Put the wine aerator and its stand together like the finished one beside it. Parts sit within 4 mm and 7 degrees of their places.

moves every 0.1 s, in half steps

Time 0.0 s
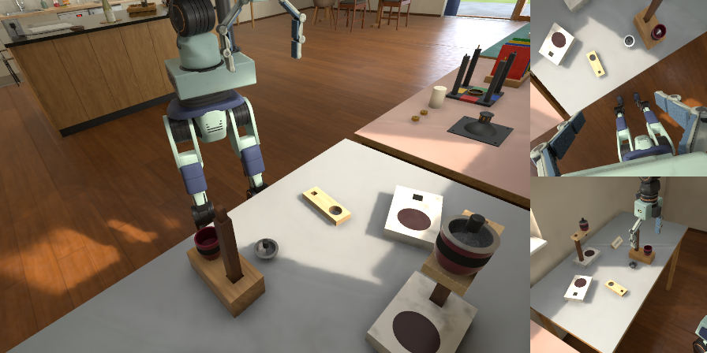C537 R500545407501600500408500460138e462446481

hold
B504502500
B515508500
B530515501
B541521501
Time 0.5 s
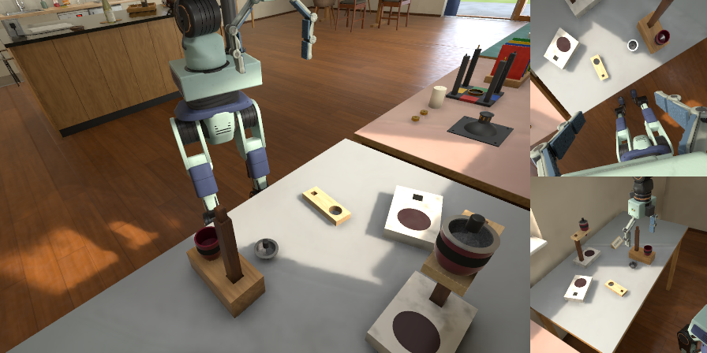C537 R508545401501600499408501460138e467445476

B547524501
B546523500
B540520500
B529514500
B515507501
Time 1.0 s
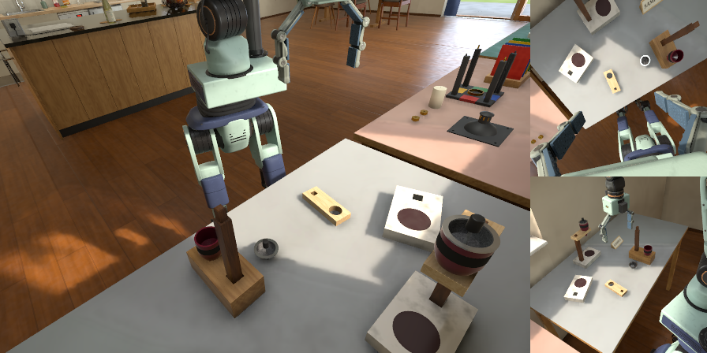C537 R526546386500600500408500460138e486446460

hold
hold
hold
hold
hold
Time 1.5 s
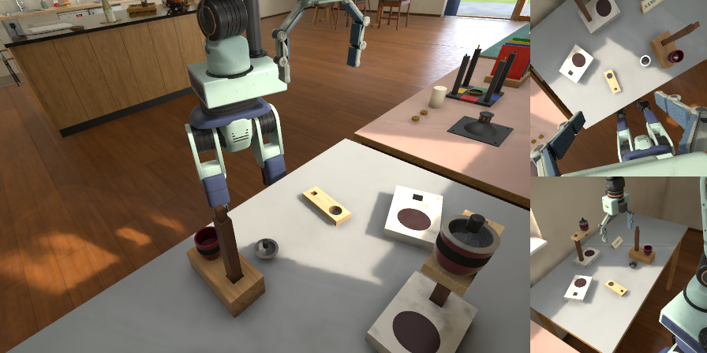C537 R526545386501600500408500460138e487446460

hold
R485500484500498500460
R469502463500494500460
R451502442500492500460
R439504427500490500460
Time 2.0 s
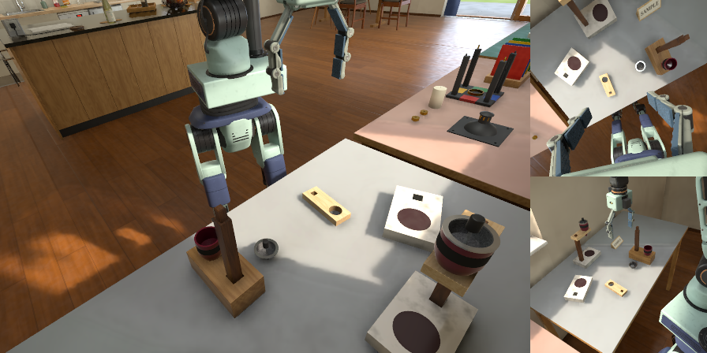C537 R518546377501600500410500455109e488447456

R432504418500488500460
R432506418500488500460
R431508420500488500472
R431510420499488502500
R431512420499488502500
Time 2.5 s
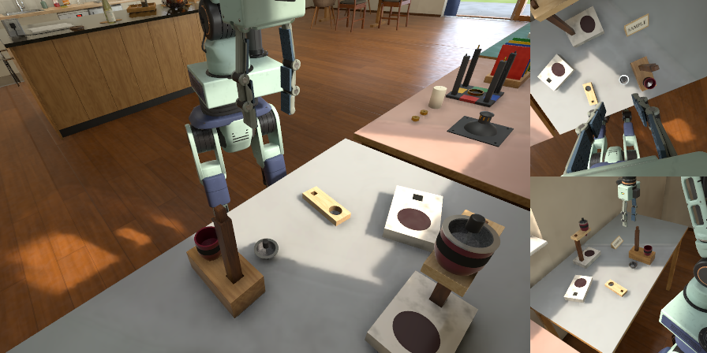C537 R501547357500600501416501446060e489453440

R430516417498488499500
R431522420498488499500
R436530424497488501500
R446540436499488502500
R459548449499490502500
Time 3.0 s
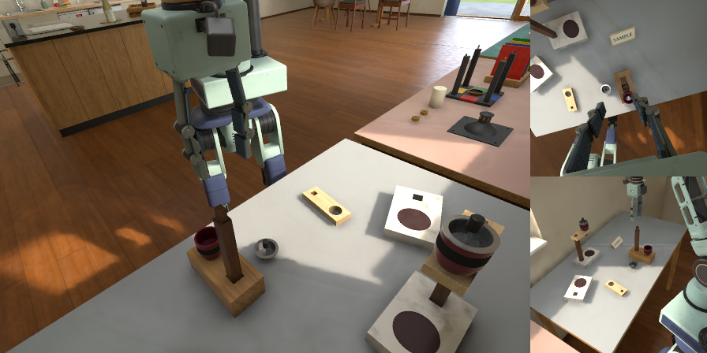C537 R483554336500600501423501437060e485465421

R477544470498494499500
R491532488498496499500
R499514497
R500504500
hold
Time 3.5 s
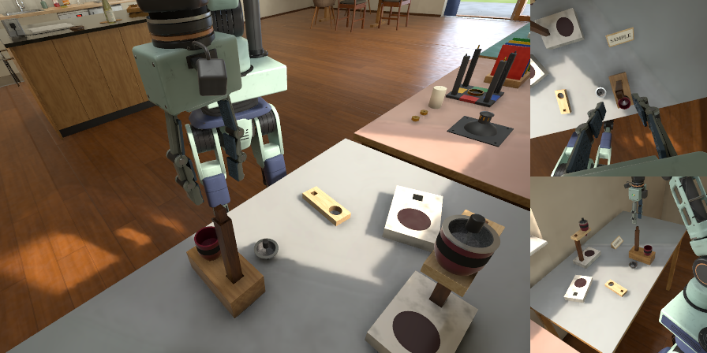C537 R480562332500600501425500434060e483469416

R500500500
R500504500
R498522499
R496544499
R497574497
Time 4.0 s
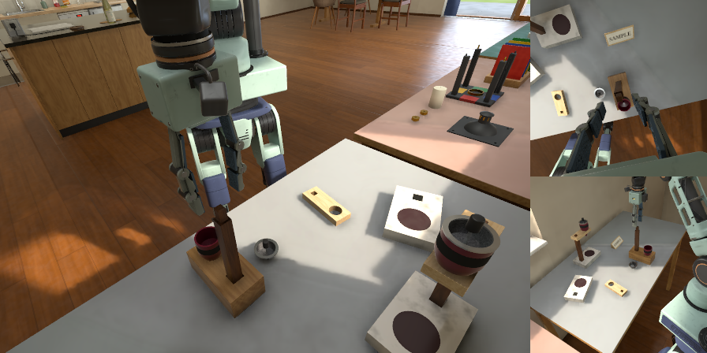C537 R479568331500600501425500434060e483470415

R499592497
R499592502
R500578500
R500558500e509520486
R500542500498500499460
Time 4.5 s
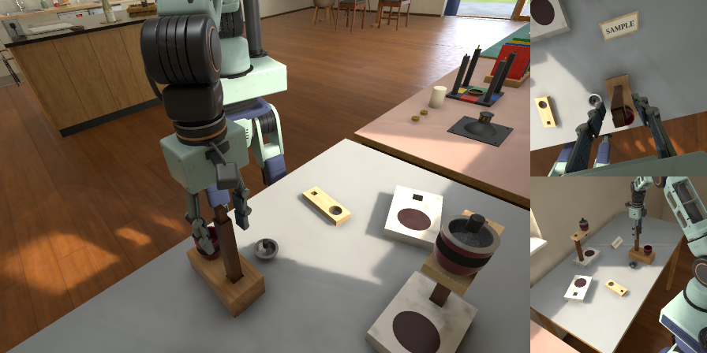C537 R479590331500600500425500434060e484478408

R500524500498500499460
R499512502500500500460
R502504501500500500460
R503500499500500500463
hold
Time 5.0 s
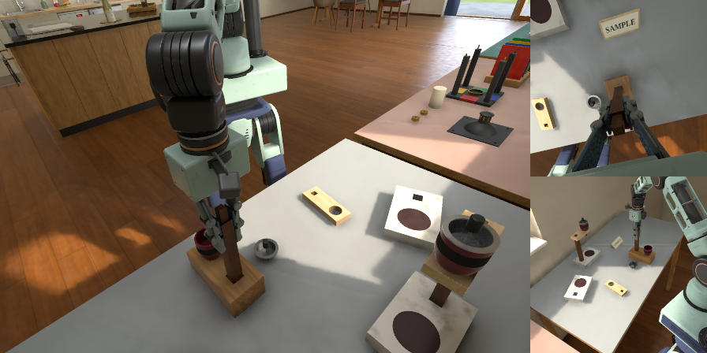C537 R479592331500600500425500434021e485479407

hold
hold
hold
hold
R499478502
R499454502
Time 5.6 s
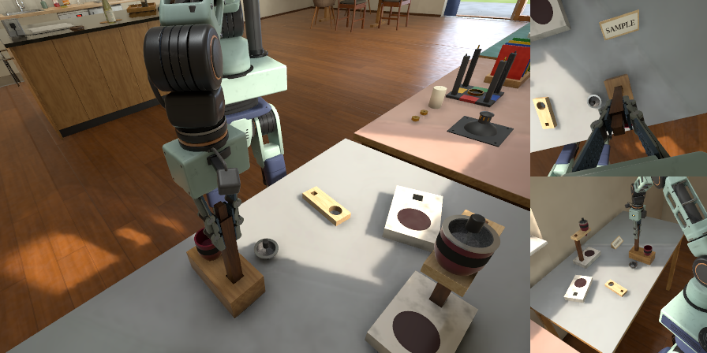C537 R479591331500600500425500434021e485478408

R502430501
R509422503500498500500
R534430517499496502500
R566444530499494502500
R586464539502492501500
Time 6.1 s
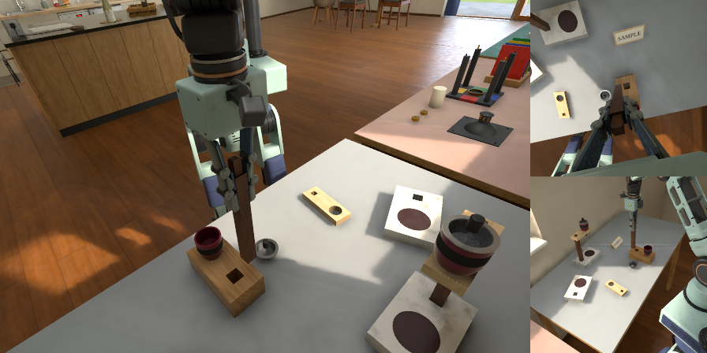C537 R489571336499600499427499431021e487469417

R591480543502492501500
R593492544500492500500
R596496545501492498500
R595500545503492499500
R593502544502492501500
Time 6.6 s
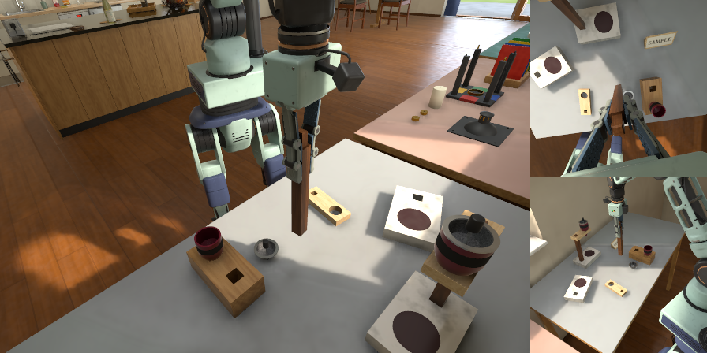C537 R512570347500600500432500427021e496464426

R598506546500492500500e541496528
R598506546500492500500
R595508545501492498500
R595510545501492498500
R595512545500492500500
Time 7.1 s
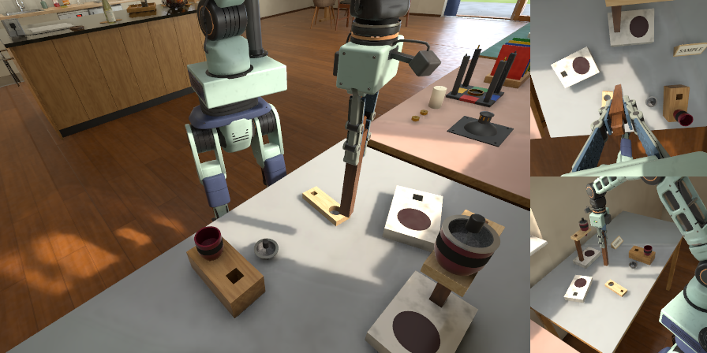C537 R542572361500600500438500421021e506464432

R595512543500492500500
R595512545501492498500
R595512545501492498500
R596516545500492500500
R595518543500492500500
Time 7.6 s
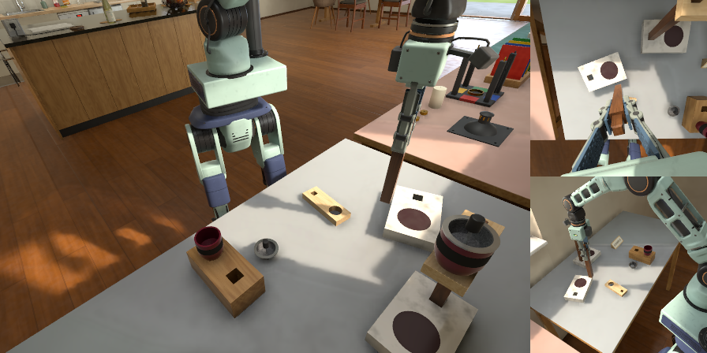C537 R568576374499600500445500417021e517468435

R593520544500492500500
R591520543501492498500
R584520539499492497500
R570522531499494497500
R546522521500496500500
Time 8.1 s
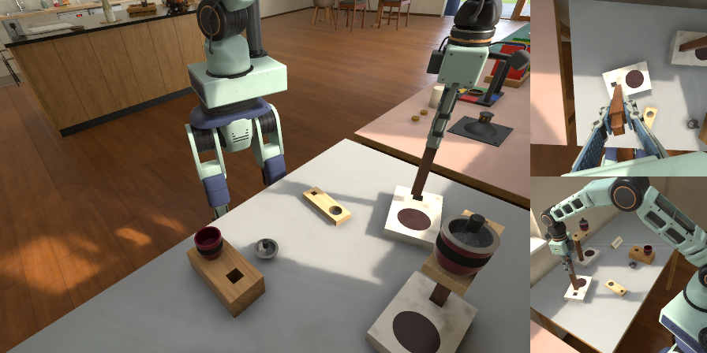C537 R589582384499600500450500413021e529476437

R528518512
R511510504501498498500
R503502503
hold
hold
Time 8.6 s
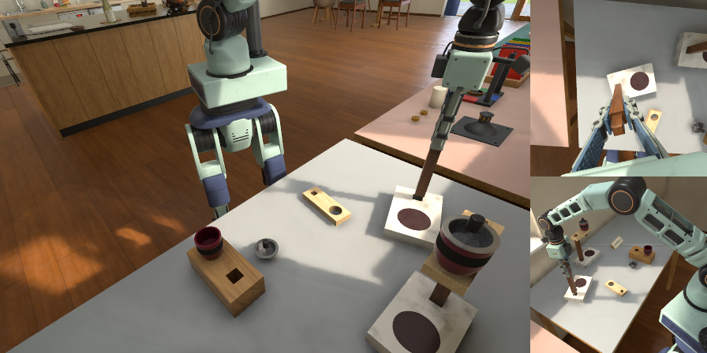C537 R592584385500600501451500413021e531479437

R500510500
R501518503
R501518503e509508505
R499514502
R499516502
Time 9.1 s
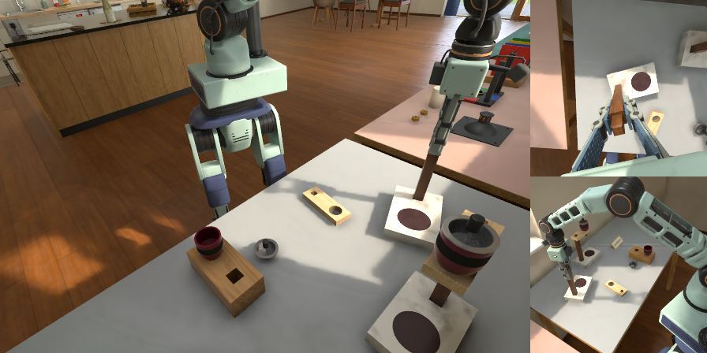C537 R592587385500600501451500413021e532480438

R500520500
R500524500
R500524500
R500520500
R500514500
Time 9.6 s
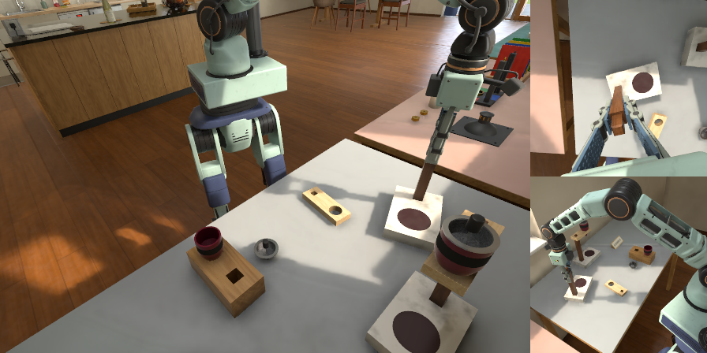C537 R592593386500600501451500413021e534483437

hold
hold
R500508500500500500521
hold
hold
hold
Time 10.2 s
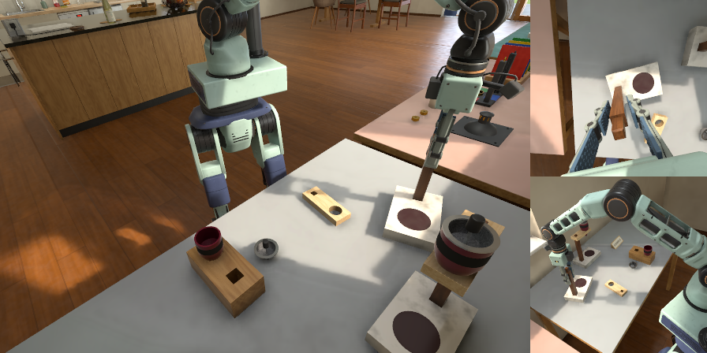C537 R592595386500600501451500413042e534483436

hold
hold
R500486500
R500464500
R501436498
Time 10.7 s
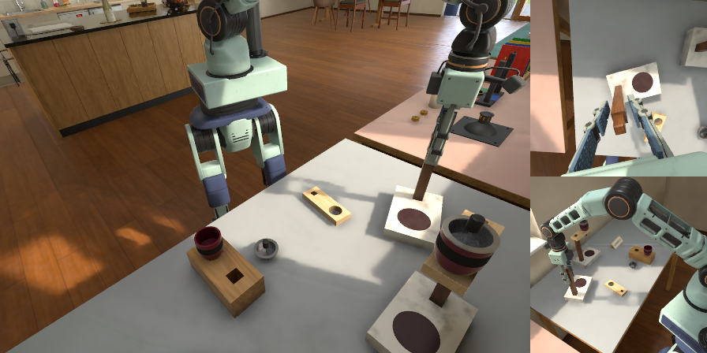C537 R592591386500600501451500413042e533482437

R501414498
R498410499500502500534
R496424501
R480454503499504502500
R452488508499508502500
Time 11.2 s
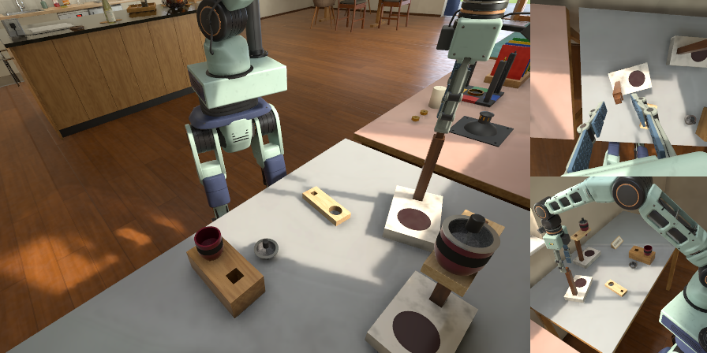C537 R590571386500600500450500414062e528473441

R427516514500514500500
R412536515500518500500
R407550517502518501500
R407558517502518501500
R407560517500520500500
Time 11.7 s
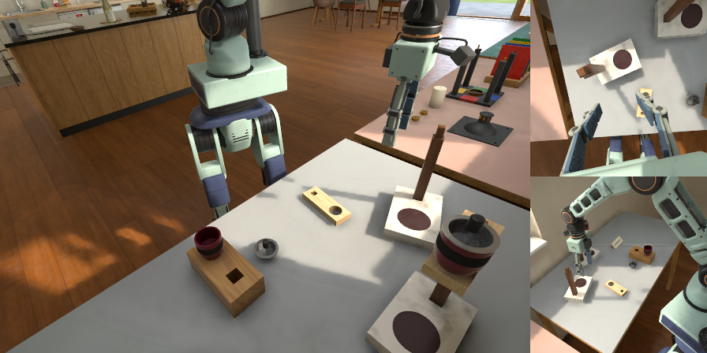C537 R570579389500600500438500421076e517463444

R408562518499520502500
R413564518499518502500
R414568516500518500500
R418570515500518500500
R418576515499520502500
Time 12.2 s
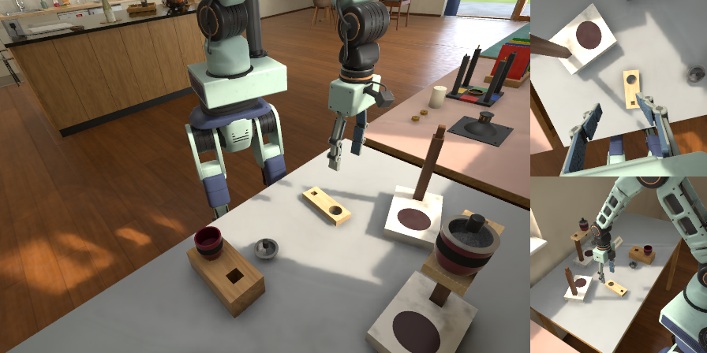C537 R543599394500600500424500435076e513462441

R431578514500518500500e510522467
R447576511500516500500e512530462
R463564508499512502500
R481548506500510500500
R493528502500506500500
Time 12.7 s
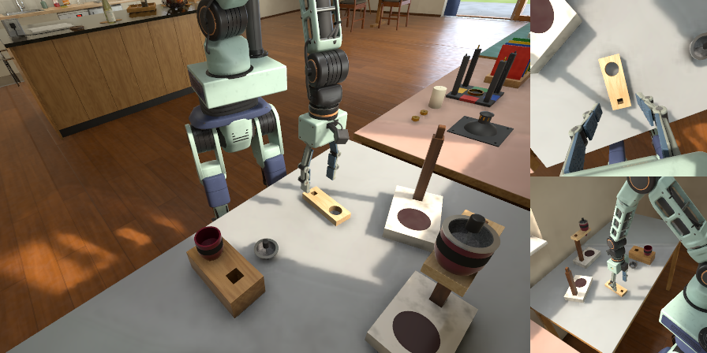C537 R530617397500600500416499446076e515469432

R498510499
hold
hold
R500520500
R500540500
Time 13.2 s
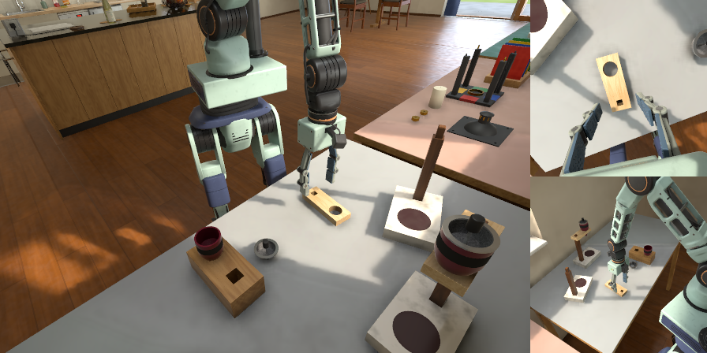C537 R530621397500600500415499447076e516471430

R500546500
R500536500500502500460
R500522500500502500460
R500512500500500500460
R500506500500500500460
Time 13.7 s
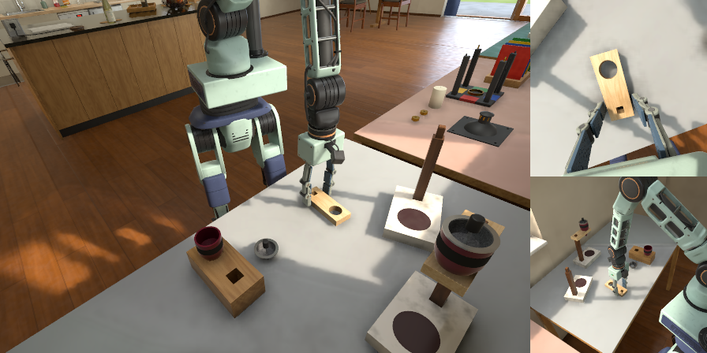C537 R529629397499600500415499448052e518477425

R500502500501500498460
R500500500501500498490
R500500500500500500490
R500500500500500500490
hold
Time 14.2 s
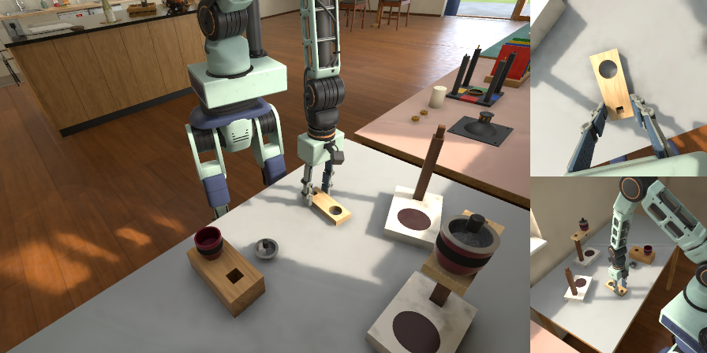C537 R529629397500600500415500448049e518477425

hold
R502480501500504500500
R506456500500510500500
R517430493500520500500
R532416488499528502500
